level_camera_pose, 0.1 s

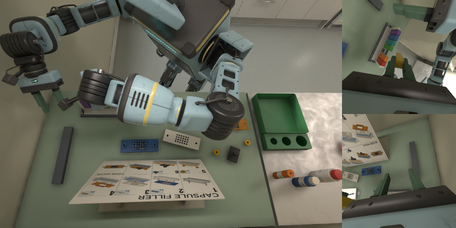R -372 572 269, 18 79 -59, -98 12 -14, 50. L -232 534 320, -36 81 46, -27 -56 78, 19. Base. Camera 799, 5 91 41, 100 -6 0
R407643317518579441402512486050 L442634330464581546473444578019 B500500500

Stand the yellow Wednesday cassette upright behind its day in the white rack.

R400656310510582443401506492056 L442638338467590529481464591014
